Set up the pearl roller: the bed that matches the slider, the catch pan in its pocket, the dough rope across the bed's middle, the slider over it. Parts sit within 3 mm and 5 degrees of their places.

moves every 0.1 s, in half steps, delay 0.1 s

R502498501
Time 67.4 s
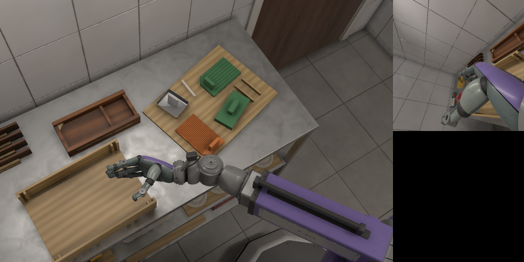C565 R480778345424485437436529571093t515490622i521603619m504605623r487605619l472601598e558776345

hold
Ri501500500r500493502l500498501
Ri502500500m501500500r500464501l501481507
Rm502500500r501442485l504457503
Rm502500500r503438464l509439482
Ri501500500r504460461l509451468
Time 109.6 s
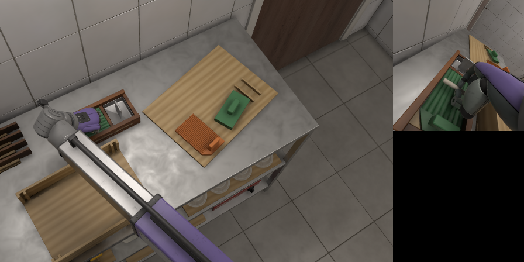C565 R444838413494599510584499555000t518538604i519556604m507532573r492529566l483531558e444785373

hold
hold
R503508499
R503516499
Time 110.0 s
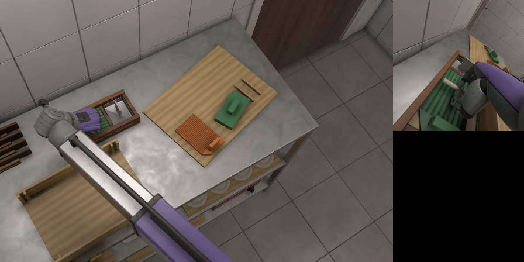C565 R444839414494599510584499555000t518538604i519556603m507532573r492529566l483531558e444786373

R502520501
R500516500
R500510500
hold
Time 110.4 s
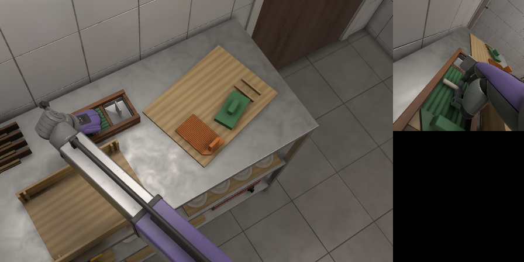C565 R444842414494599510584499555000t518538604i519556603m507532573r492529566l483531558e444789373

hold
Rt500502499i501498499r500500499
Rt499500500i500500501r500500499l500500499
Rt500499500i500501500r499500500l500500499
Rr499500500l500500501
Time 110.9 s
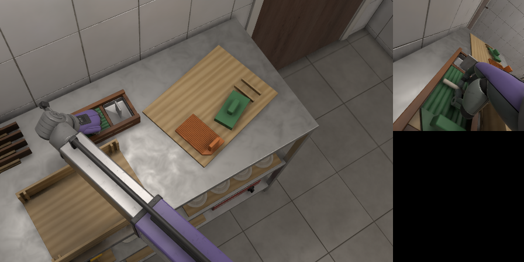C565 R444842414494599510584499555000t518537604i519557604m507532573r492529565l482531558e444789373

Rt500498500i499501500r500500501l500500501
Rr501500500
Rt500494500i499505501m500500501
Rt500494501i499507502m500501503r500500503l500500505
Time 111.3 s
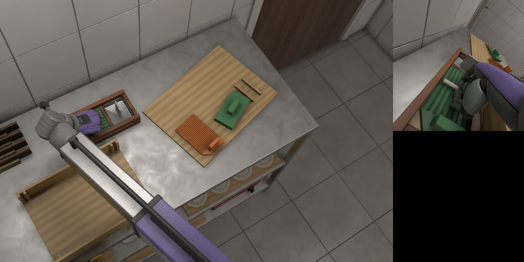C565 R444843414494599510584499555000t518535604i519558604m507532573r492529566l482531558e444789373

Rt500496500m500500507l500500508
Rm500503510r499502509l500501506
R503490499t500497500i499505501l500501503
R503474499t500499500m500503506r499502506l500501502
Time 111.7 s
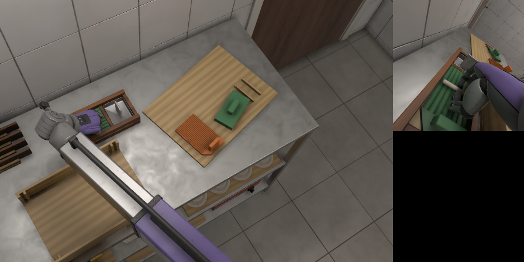C565 R444843414494599510584499555003t518531604i518564605m507534581r492530572l482531565e444789373

R503454499r499501504l500501505
R503436499i500500499m499501503
R503436499i500499499l500500504
R502444501l500500501
